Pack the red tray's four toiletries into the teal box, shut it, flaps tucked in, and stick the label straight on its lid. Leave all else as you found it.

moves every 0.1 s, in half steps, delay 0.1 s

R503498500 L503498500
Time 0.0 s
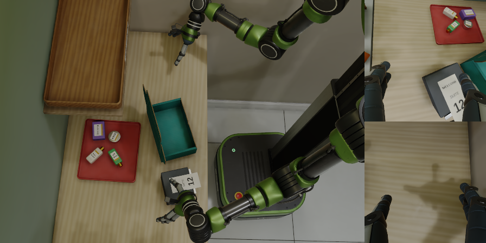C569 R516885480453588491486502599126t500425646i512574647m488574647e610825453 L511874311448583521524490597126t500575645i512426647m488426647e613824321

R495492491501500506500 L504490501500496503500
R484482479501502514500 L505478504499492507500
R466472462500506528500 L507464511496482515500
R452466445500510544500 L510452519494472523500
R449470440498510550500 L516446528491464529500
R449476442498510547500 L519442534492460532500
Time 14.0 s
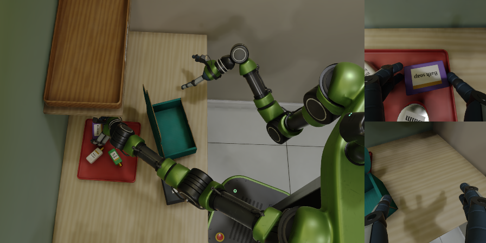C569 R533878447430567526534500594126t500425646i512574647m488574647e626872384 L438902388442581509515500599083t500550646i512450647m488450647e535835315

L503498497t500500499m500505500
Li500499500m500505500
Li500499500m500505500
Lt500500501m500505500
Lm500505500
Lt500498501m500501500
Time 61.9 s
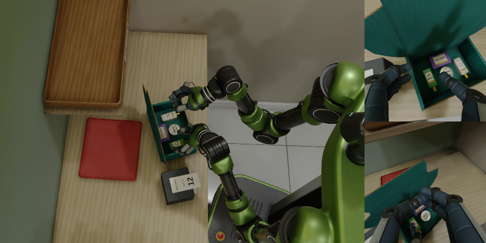C569 R515839397430567525534500594000t500497640i512501645m488501645e610870383 L522875370442581508514500599054t500536645i512465646m488465647e589872283

Ri500504502m500504502 B496462512
B495455514
Rt500511495i500491496m500491496 B495448516
Rt500523486i500481489m500481489 L500500500 B494442518
Rt500528482i500477485m500476485 B494438520
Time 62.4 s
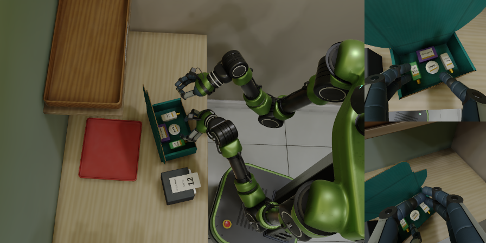C569 R521839412429567522529500596000t500494641i512501645m488501645e616870400 L529875385442581506509500600054t500536645i512465646m488465647e600872299

Rt500518489i500484490m500484490 B493434521
Rt500510495i500490495m500490495 B493431522
R503498500t500503499i500496498m500495498 B493428523
Rt500498501i500500501m500500501 B494428523
Rt500492503i500505502m500505502 B494428523
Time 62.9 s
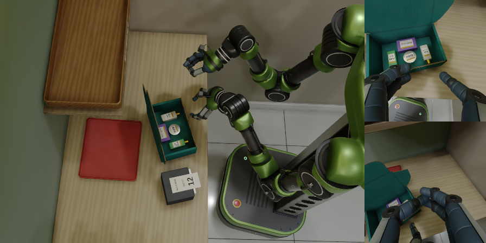C569 R529839435428567516522500598000t500499639i512499644m488499644e624870429 L539875409441581501502500600054t500536645i512465646m488465647e615872328

Rt500491504i500505503m500506503 B494430523
Ri500505502m500505502 B493432522
B493436520
Rt500503499i500497498m500497498 B494441519
Rt500518491i500485492m500485492 B495447517
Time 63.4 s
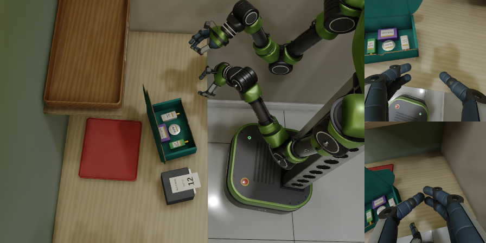C569 R534839459427567510514500599000t500490643i512505647m488505647e629870460 L546875433441581496494500600054t500536645i512465646m488465647e629872359

Rt500528482i500477486m500477486 B495453515
Rt500523485i500480488m500480488 B496460513
Rt500513492i500487493m500487493 B497468511
R502498494502502501500t500507496i500493496m500493496 B498476508
Rt500501499i500498499m500498499 B498485504
